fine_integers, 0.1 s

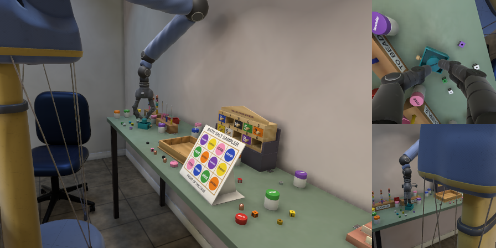R 560 -77 76, 0 0 -100, -70 72 -1, 26, tips 0 -16 175, 15 18 177, -15 47 182. Base. Camera -338 -1343 442, 68 68 -26, 72 -70 4
56033,-7650,7635,-11792,29093,-81,2593,0,-1637,17492,1517,1757,17725,-1517,4655,18218,0,0,0

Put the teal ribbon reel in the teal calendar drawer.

56057,-7598,6412,-11794,29088,-84,1064,0,-1067,17254,1517,1064,17490,-1517,4689,18220,0,5,4
